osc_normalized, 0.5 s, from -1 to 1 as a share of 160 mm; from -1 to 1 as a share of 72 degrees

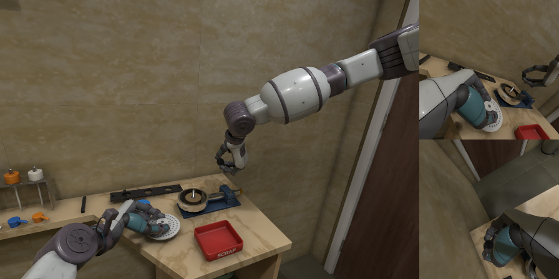R 691 -341 116, 82 6 -58, -50 -43 -75, 19, tips 22 39 153, 33 77 154, 9 78 154. L 580 -40 34, -13 -86 -49, -98 18 -4, 15, tips 25 -33 153, 23 -83 155, 9 -55 81. Base. Camera 98 157 476, 76 -56 -33, -57 -82 6

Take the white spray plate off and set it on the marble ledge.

[0.000, 0.000, 0.000, 0.000, 0.000, 0.000, 0.94, 0.000, 0.000, 0.000, 0.000, 0.000, 0.000, 0.000, 0.000, 0.000, 0.002, -0.002, -0.078, 0.000, 0.000, 0.000, 1.00, -0.003, -0.005, -0.001, -0.004, -0.003, -0.003, 0.000, 0.000, 0.000, 0.000, 0.000, 0.000]
